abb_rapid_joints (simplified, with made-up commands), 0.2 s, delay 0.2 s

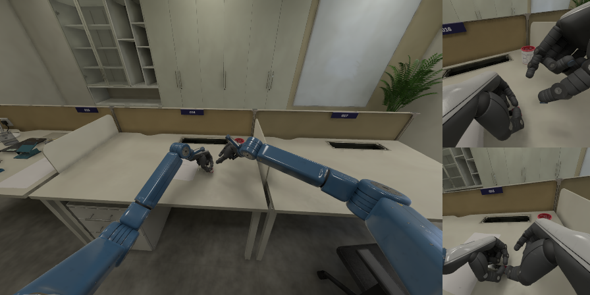R joints 68 29 -74 93 -138 49 -87, 870 61 125, 10 65 -75, 99 -15 0, 28, tips 21 32 177, 22 101 178, 9 62 106, -14 57 93, -31 56 85. L joints 39 19 -24 84 43 -70 27, 881 116 28, -5 -47 -88, -100 8 1, 0, tips 25 -54 154, 26 -80 157, 9 -61 105, -14 -57 94, -30 -55 85. Torso joints 271. Camera 148 6 656, 84 5 -53, 6 -100 0
T_ROB_R: MoveAbsJ [68.3,29.2,-74.2,92.7,-138.3,49.2,-87.2], v10, fine, tool0;
T_ROB_R: g_MoveTo 28.2;
T_ROB_R: Set_thumb [21.4,31.8,177.0];
T_ROB_R: Set_index [21.8,101.0,178.2];
T_ROB_R: Set_middle [9.1,61.5,105.7];
T_ROB_R: Set_ring [-14.4,56.8,93.4];
T_ROB_R: Set_little [-30.5,55.6,84.9];
T_ROB_L: MoveAbsJ [39.5,19.1,-23.6,84.0,43.1,-70.1,27.0], v10, fine, tool0;
T_ROB_L: g_MoveTo 0.0;
T_ROB_L: Set_thumb [24.7,-54.0,154.4];
T_ROB_L: Set_index [25.8,-80.0,156.8];
T_ROB_L: Set_middle [9.3,-61.5,105.5];
T_ROB_L: Set_ring [-13.8,-57.0,94.0];
T_ROB_L: Set_little [-30.2,-55.3,84.6];
Set_torso [270.6];

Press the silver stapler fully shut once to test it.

T_ROB_R: MoveAbsJ [68.3,29.1,-74.2,92.5,-138.2,49.1,-87.3], v10, fine, tool0;
T_ROB_R: g_MoveTo 28.4;
T_ROB_R: Set_thumb [21.6,30.9,177.2];
T_ROB_R: Set_index [21.7,100.5,178.1];
T_ROB_R: Set_middle [9.1,61.7,106.0];
T_ROB_R: Set_ring [-14.5,57.0,92.9];
T_ROB_R: Set_little [-29.7,55.6,84.1];
T_ROB_L: MoveAbsJ [39.0,18.7,-23.9,83.2,42.7,-69.0,26.6], v40, fine, tool0;
T_ROB_L: Set_thumb [24.2,-53.4,155.2];
T_ROB_L: Set_index [26.1,-80.3,156.6];
T_ROB_L: Set_middle [8.7,-61.5,105.4];
T_ROB_L: Set_ring [-14.4,-56.4,93.9];
T_ROB_L: Set_little [-29.5,-55.4,84.3];
